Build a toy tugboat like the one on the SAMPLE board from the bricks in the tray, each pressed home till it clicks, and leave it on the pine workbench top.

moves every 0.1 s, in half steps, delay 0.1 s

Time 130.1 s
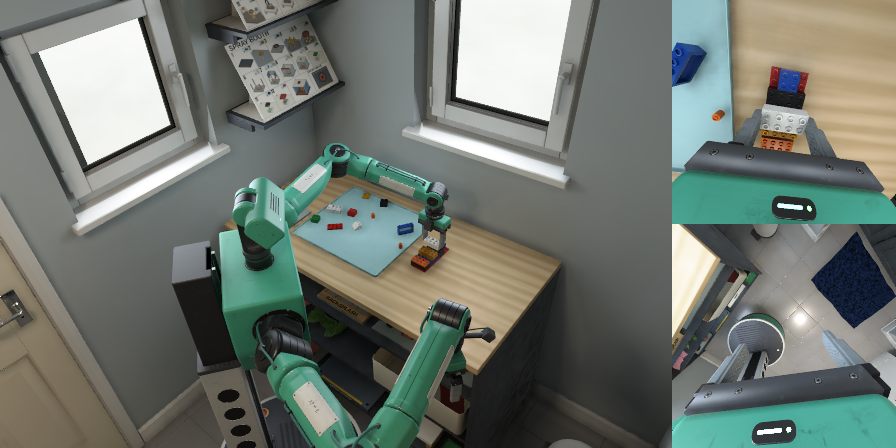C538 R545776446500600499520499402110e493734371 L566826629500600500573500432062e480747660

L498514499
L496514499
L496512499
L496510499
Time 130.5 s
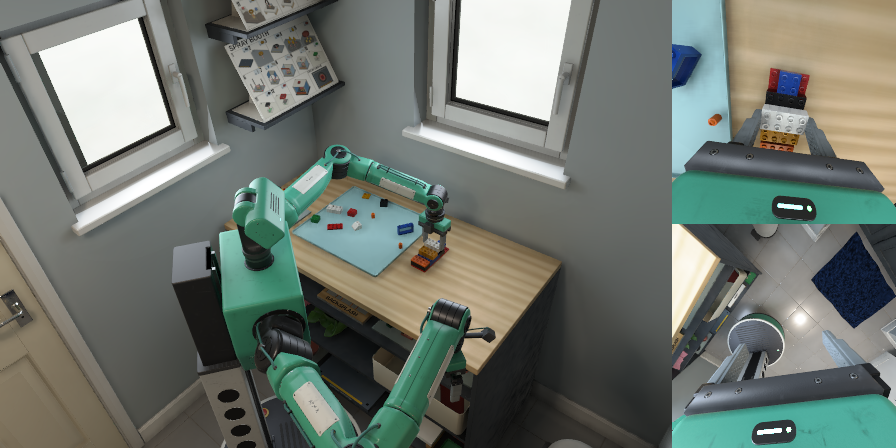C538 R545776447500600499520499402110e493734371 L565830629500600500573500431062e481748660

L498506499
L497504501
L497504501
L497508501
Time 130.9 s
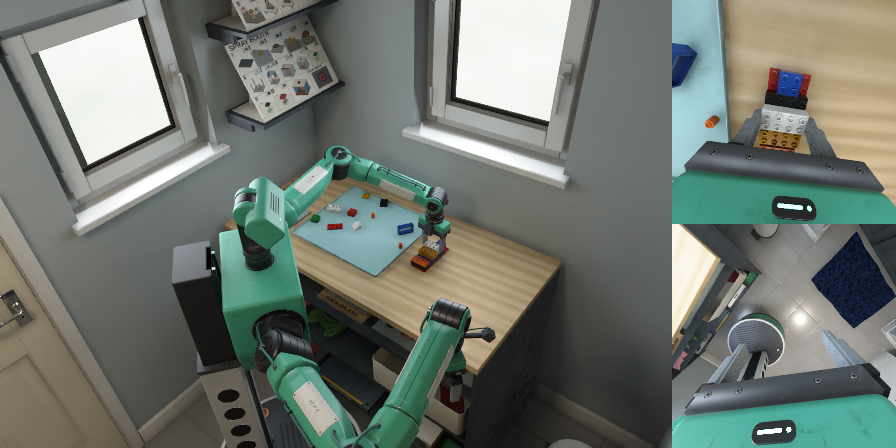C538 R545776447500600499520499402110e493734371 L565831629500600500573500431062e481749660

L498512499
L498518499
L498524499
hold
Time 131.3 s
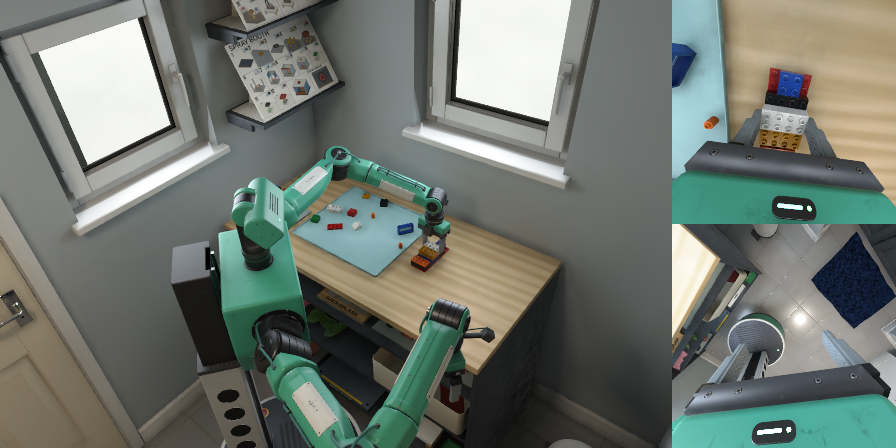C538 R545776446500600500520500402110e493734371 L565831629500600500573500432062e481750660

L497524501
hold
hold
L497524501
L497526501
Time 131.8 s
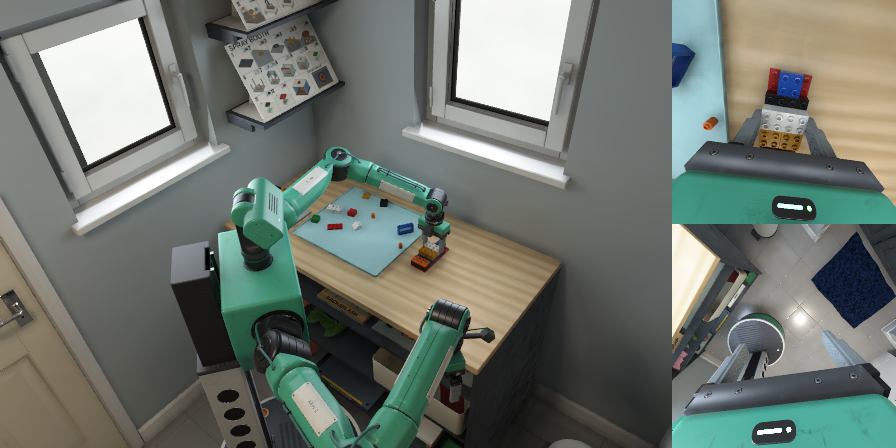C538 R545776446500600500520500402110e493734371 L565832629500600500573500432062e481750659

L497528501
hold
hold
L498512499
L498498499500500500510
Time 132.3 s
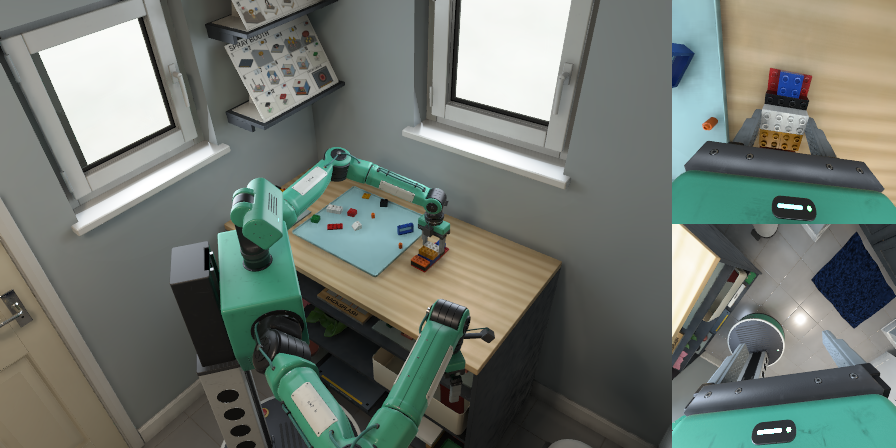C538 R545776446500600500520500402110e493734371 L565832629500600500573499432062e481750660

L498496499
L496496501
hold
L496492501e506492496
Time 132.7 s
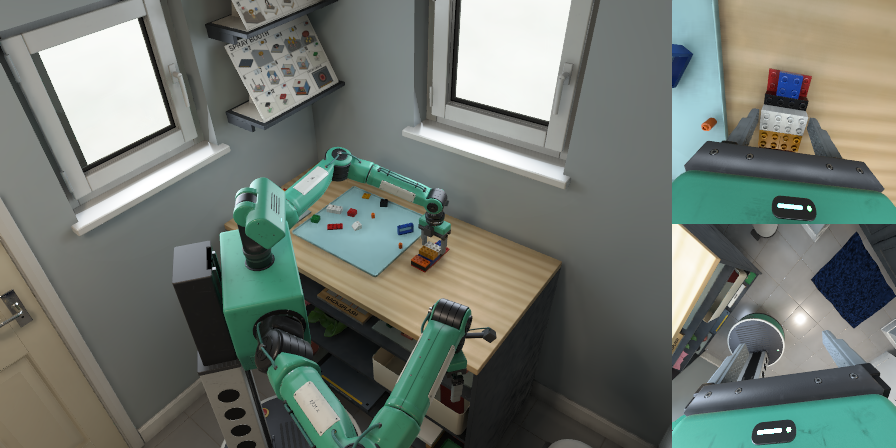C538 R545776446500600499520499402110e493734371 L566832629500600500573500432072e480750660

L496474501
L491456503500502500460
L463454515500502500460
L433466530500500500465
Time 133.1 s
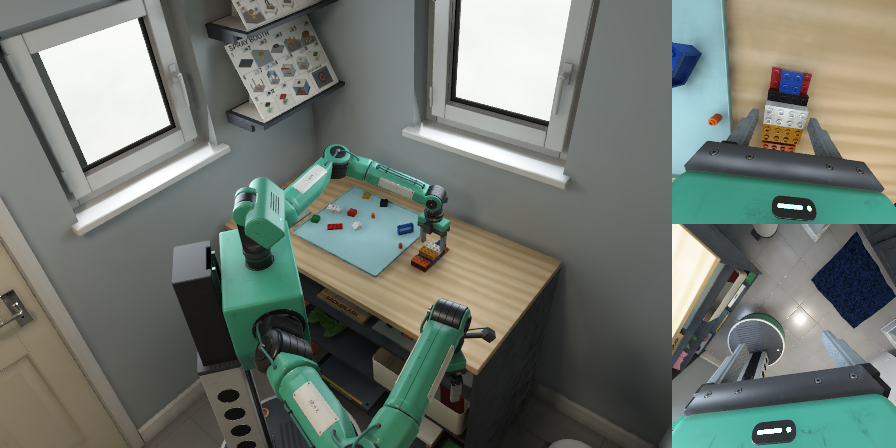C538 R545776446500600499520499402110e493734371 L564826630501600500572500431053e477746662

L415484541e427490543
L409498543
L415508541499502502500
L425514534
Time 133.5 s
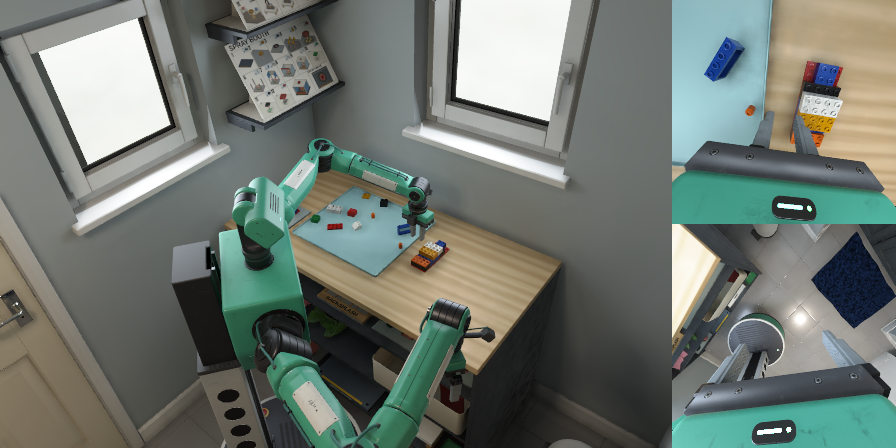C538 R545776447500600499520499402110e493734371 L547823638501600500573499431029e460746671

L446512524
L463510515
L483504507
hold
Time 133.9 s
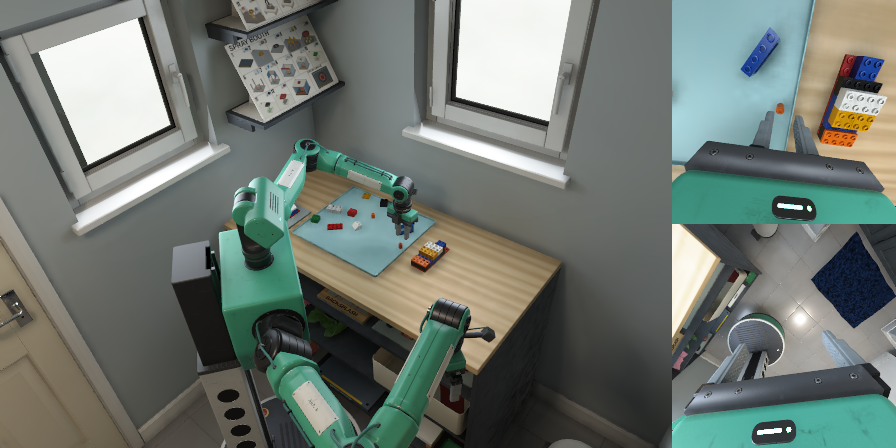C538 R545776447500600499520499402110e493734371 L537826643500600500572500431029e452748674

hold
L498498499
hold
L497510501
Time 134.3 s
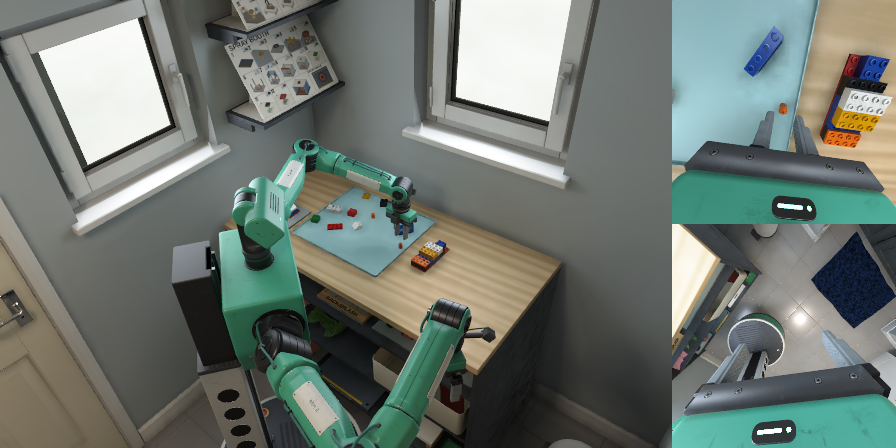C538 R545776447500600499520499402110e493734371 L537826643500600500572500431029e452748674

L497532501501500498500
L497544501
L497542501e516508495
L500530500
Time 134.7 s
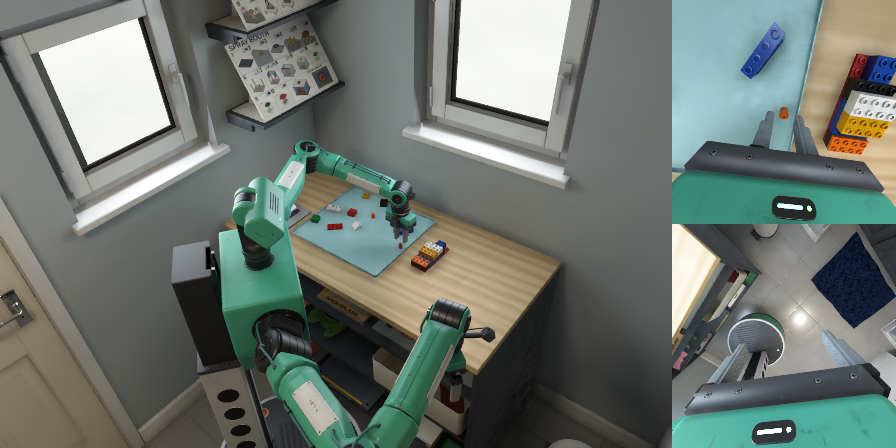C538 R545776447500600499520499402110e493734371 L537833643500600500572500431029e453750674

L498520499
L496512499
hold
hold
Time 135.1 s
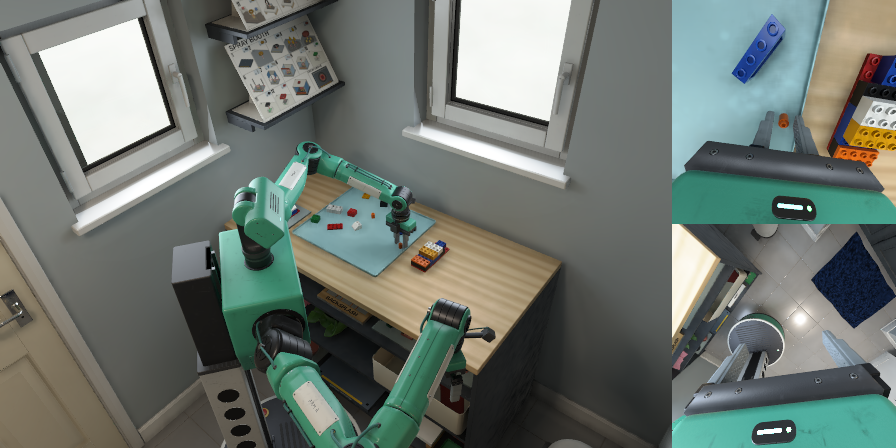C538 R545776447500600499520499402110e493734371 L537837643500600500572500431029e454750674

L500496500500500500471
hold
L498498499
hold
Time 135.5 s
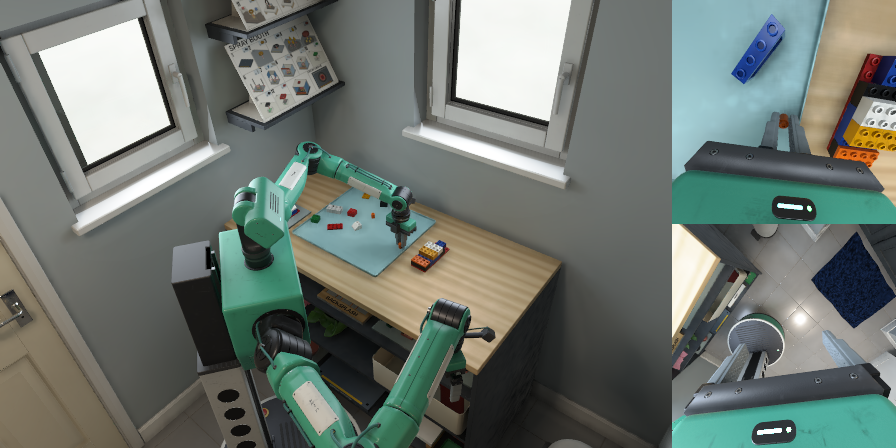C538 R545776447500600499520499402110e493734371 L537837643500600500572500431014e454750674

hold
hold
L498476499
L503450499
L523430495
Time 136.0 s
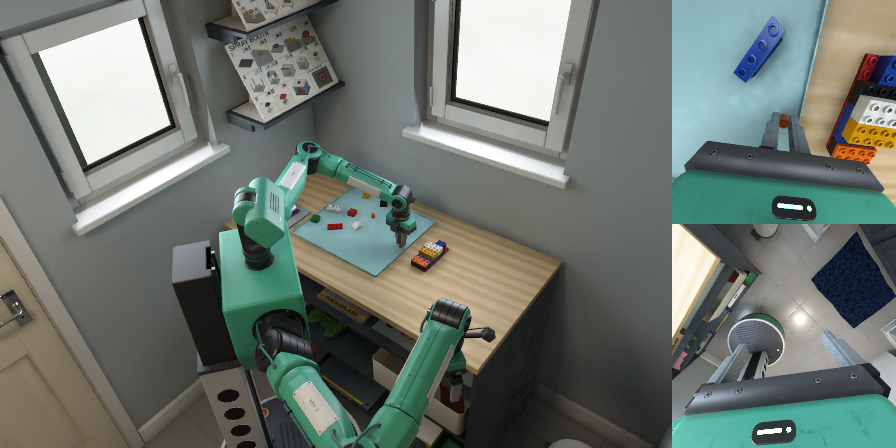C538 R545776447500600499520499402110e493734371 L537830643500600500572500431014e453749674

L547428493
L576446488e569478470
L592474484e587484460
L596494484500498500500e592492453
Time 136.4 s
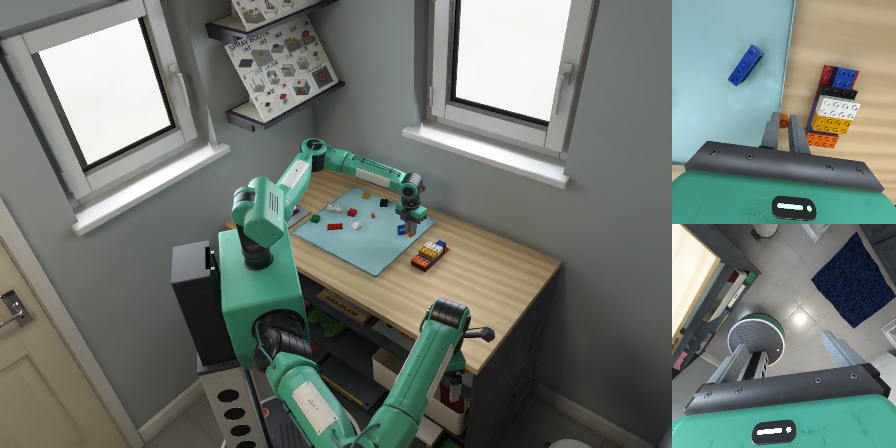C538 R545776447500600499520499402110e493734371 L551822641500600500572500431014e464745669

L587504485
L562512491
L534516494
L511510499
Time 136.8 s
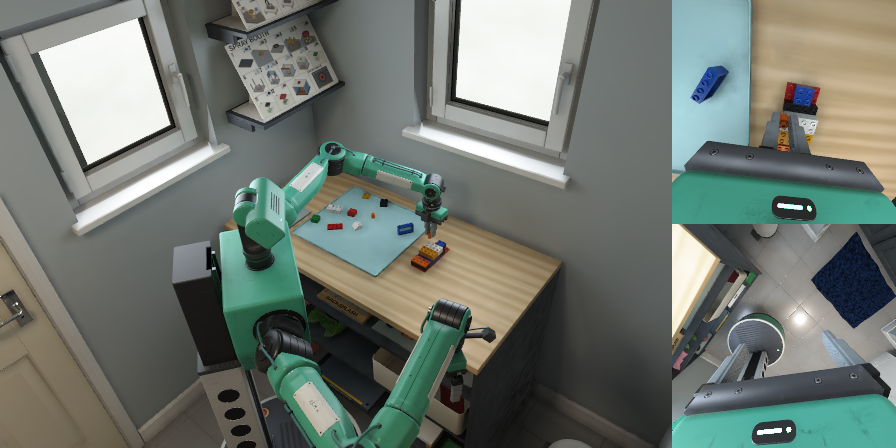C538 R545776446500600499520499402110e493734371 L565824639500600500573500431014e477746662

L502502501
hold
L498500499
hold
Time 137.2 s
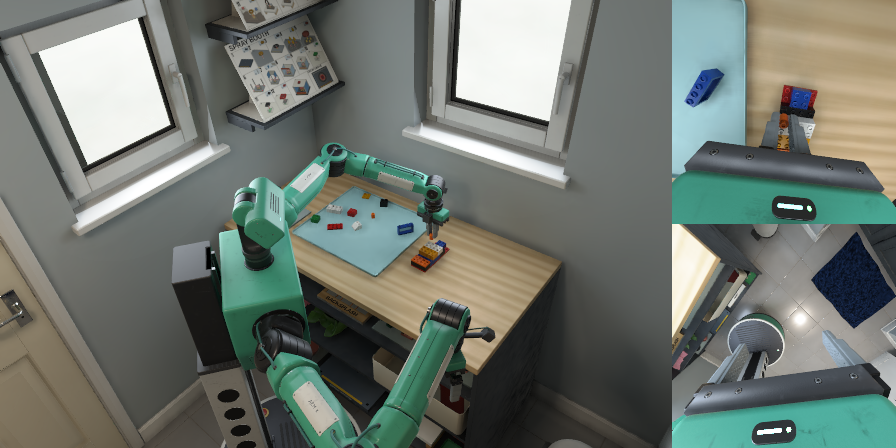C538 R545776447500600499520499402110e493734371 L566824639500600500573500431014e477747662

hold
L499504502
L501510503
L500516500
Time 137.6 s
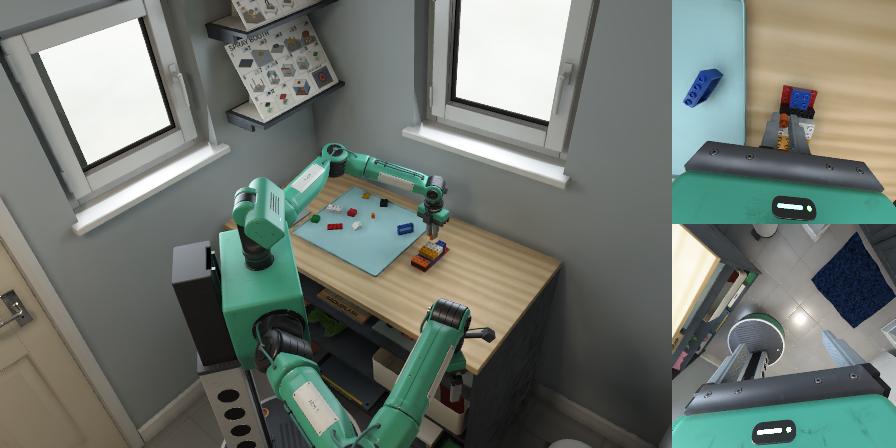C538 R545776447500600499520499402110e493734371 L566826639500600500573500431014e478747662

L498516499
L496514499
L496512499
L496510499
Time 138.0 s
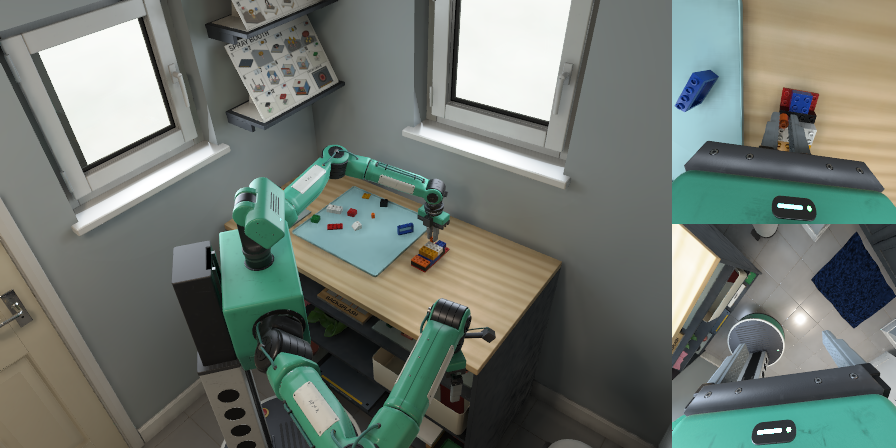C538 R545776447500600499520499402110e493734371 L566829639500600500573500431014e478749661

L498506499
L498504499
L498504499
L498508499
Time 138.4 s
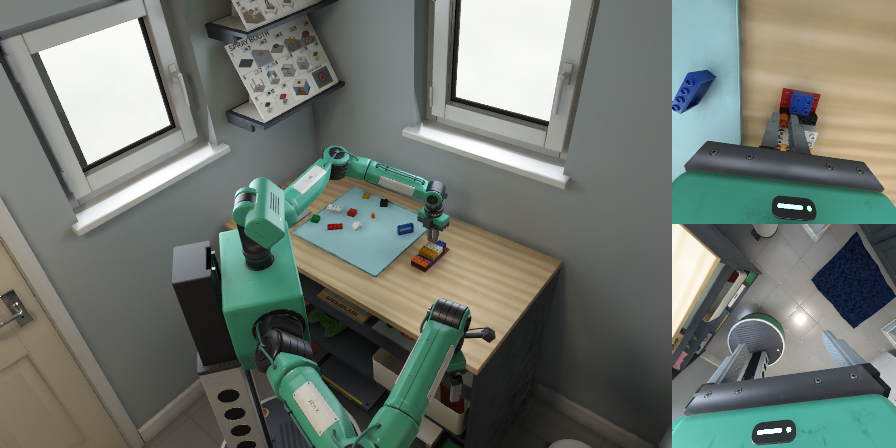C538 R545776447500600499520499402110e493734371 L566831638500600500573500431014e478750661

L498510499
L497514501
L497514501
hold
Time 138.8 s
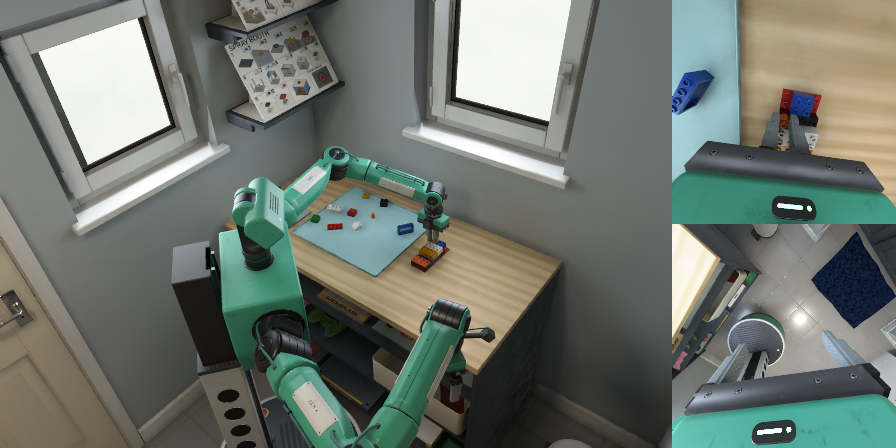C538 R545776446500600500520500402110e493734371 L566831638500600500573500431014e479750661

hold
hold
L497506501
L497498501500500500510
L497496501
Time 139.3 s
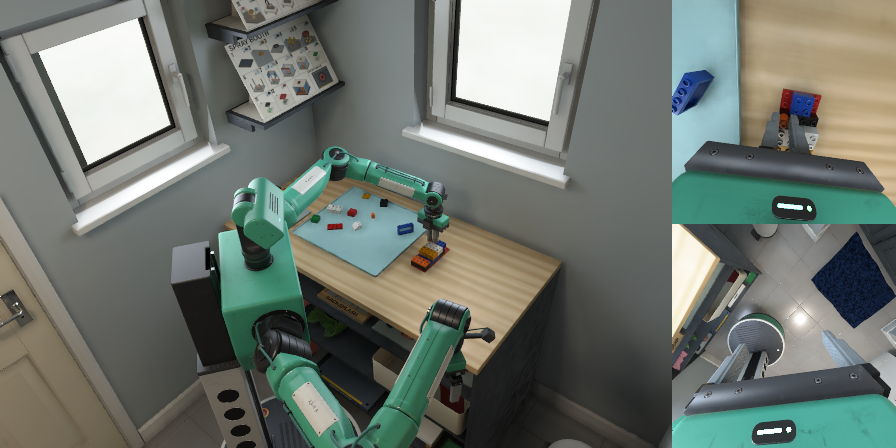C538 R545776446500600499520499402110e493734371 L566831638500600500573500431023e479750661

hold
hold
L496492499
L496476501e501486498
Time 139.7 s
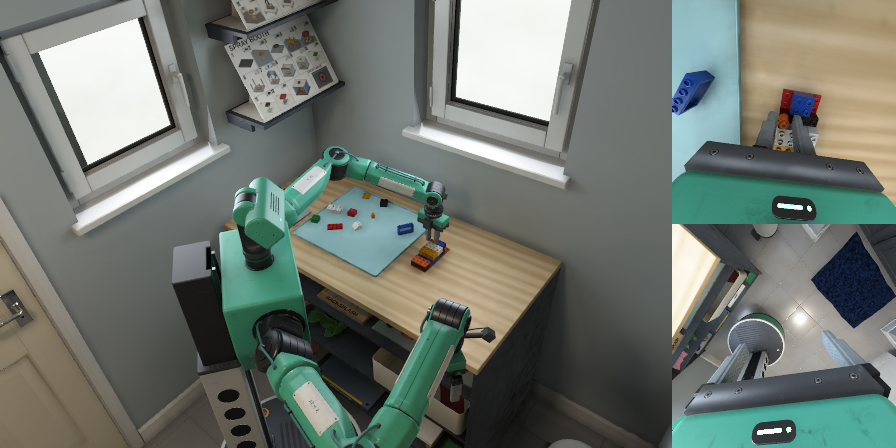C538 R545776446500600499520499402110e493734371 L566830638500600500573500431024e478750662

L489458509500500500505
L466458533
L442470559
L429484573
